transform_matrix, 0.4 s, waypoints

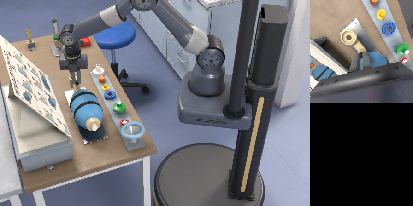R 607 99 127, 0 1 -100, -98 -21 0, 11. Base. Camera 36 1440 1214, 13 -75 -65, -99 -17 -1
matrix: 0.207 -0.978 -0.001 0.607 -0.978 -0.207 0.005 0.099 -0.005 0.000 -1.000 0.127; gripper: 0.011
base: 0.000 0.000 0.000

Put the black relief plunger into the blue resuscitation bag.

matrix: 0.207 -0.978 0.000 0.607 -0.978 -0.207 0.005 0.099 -0.005 -0.001 -1.000 0.122; gripper: 0.009
